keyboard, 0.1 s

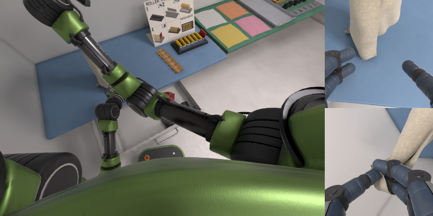R -369 252 551, -48 58 65, -20 66 -73, 0, tips 0 -3 142, 12 0 144, -12 2 145. L -267 598 396, -43 53 73, 86 0 51, 64, tips 0 41 145, 12 -40 146, -12 -40 147. Base. Head -9 66. Camera 1544, 0 91 41, 100 0 0

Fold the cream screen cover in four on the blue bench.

-
